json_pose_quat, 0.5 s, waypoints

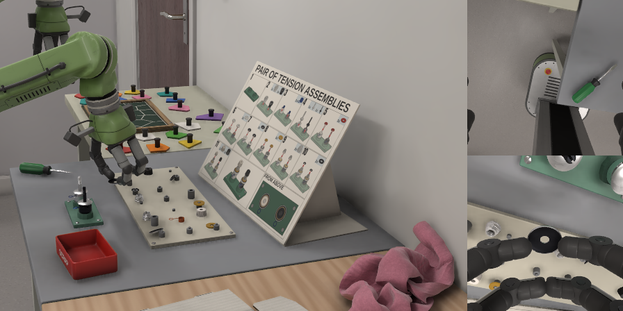R 466 -177 72, 23 10 -97, -40 92 0, 19, tips 18 -17 131, 18 18 131, -18 6 130, -18 -6 130. L 369 198 201, -1 0 -100, 20 -98 0, 126, tips 18 74 147, 18 -74 147, -18 -74 147, -18 74 147. Base. Camera 261 -1535 587, 28 90 -32, 96 -29 2
{"right": {"position": [0.466, -0.177, 0.072], "rotation": [0.124, -0.203, 0.971, 0.025], "gripper": 0.019, "thumb": [0.018, -0.017, 0.131], "index": [0.018, 0.018, 0.131], "middle": [-0.018, 0.006, 0.130], "ring": [-0.018, -0.006, 0.130]}, "left": {"position": [0.369, 0.198, 0.201], "rotation": [0.001, -0.995, -0.102, 0.003], "gripper": 0.126, "thumb": [0.018, 0.074, 0.147], "index": [0.018, -0.074, 0.147], "middle": [-0.018, -0.074, 0.147], "ring": [-0.018, 0.074, 0.147]}, "base": [0.000, 0.000, 0.000]}

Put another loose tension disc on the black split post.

{"right": {"position": [0.408, -0.185, 0.076], "rotation": [0.118, -0.156, 0.980, 0.018], "gripper": 0.004, "thumb": [0.018, -0.013, 0.130], "index": [0.018, 0.013, 0.128], "middle": [-0.018, 0.003, 0.128], "ring": [-0.018, -0.003, 0.128]}}
